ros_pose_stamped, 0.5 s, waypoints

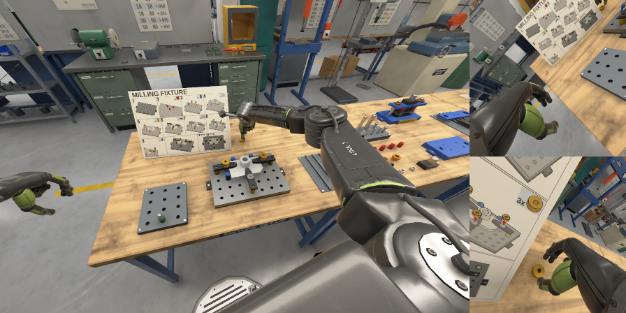R 686 -329 44, 1 0 -100, 85 -52 1, 39, tips 15 20 125, 24 74 125, 6 74 125, -10 40 66, -22 39 59. L 490 333 161, -1 0 -100, -90 43 1, 39, tips 15 -20 124, 24 -74 125, 6 -74 125, -10 -40 66, -21 -39 59. Base. Head -23 46. Camera 98 -30 569, 64 -27 -72, -39 -92 0
right_pose: {position: {x: 0.6858, y: -0.3292, z: 0.0440}, orientation: {x: 0.871, y: 0.491, z: 0.003, w: 0.002}}
right_gripper: {position: 0.0393}
right_thumb: {thumb_x: 0.0150, thumb_y: 0.0198, thumb_z: 0.1245}
right_index: {index_x: 0.0241, index_y: 0.0739, index_z: 0.1255}
right_middle: {middle_x: 0.0061, middle_y: 0.0743, middle_z: 0.1255}
right_ring: {ring_x: -0.0099, ring_y: 0.0403, ring_z: 0.0659}
right_little: {little_x: -0.0216, little_y: 0.0393, little_z: 0.0594}
left_pose: {position: {x: 0.4897, y: 0.3332, z: 0.1609}, orientation: {x: 0.536, y: -0.844, z: -0.002, w: 0.004}}
left_gripper: {position: 0.0394}
left_thumb: {thumb_x: 0.0155, thumb_y: -0.0197, thumb_z: 0.1241}
left_index: {index_x: 0.0237, index_y: -0.0741, index_z: 0.1249}
left_middle: {middle_x: 0.0064, middle_y: -0.0741, middle_z: 0.1250}
left_ring: {ring_x: -0.0096, ring_y: -0.0403, ring_z: 0.0661}
left_little: {little_x: -0.0214, little_y: -0.0391, little_z: 0.0592}
base: {forward: 0.0000, left: 0.0000, turn_left: 0.000}
head: {pan: -0.401, tilt: 0.804}

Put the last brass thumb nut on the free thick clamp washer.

right_pose: {position: {x: 0.6852, y: -0.3257, z: 0.0195}, orientation: {x: 0.869, y: 0.495, z: 0.002, w: 0.001}}
right_gripper: {position: 0.0395}
right_thumb: {thumb_x: 0.0153, thumb_y: 0.0190, thumb_z: 0.1248}
right_index: {index_x: 0.0241, index_y: 0.0738, index_z: 0.1255}
right_middle: {middle_x: 0.0061, middle_y: 0.0742, middle_z: 0.1255}
right_ring: {ring_x: -0.0099, ring_y: 0.0404, ring_z: 0.0652}
right_little: {little_x: -0.0209, little_y: 0.0388, little_z: 0.0595}
left_pose: {position: {x: 0.4895, y: 0.3330, z: 0.1611}, orientation: {x: 0.536, y: -0.844, z: -0.002, w: 0.004}}
left_thumb: {thumb_x: 0.0153, thumb_y: -0.0198, thumb_z: 0.1241}
left_middle: {middle_x: 0.0057, middle_y: -0.0745, middle_z: 0.1248}
left_little: {little_x: -0.0210, little_y: -0.0390, little_z: 0.0588}
base: {forward: 0.0001, left: -0.0001, turn_left: 0.000}
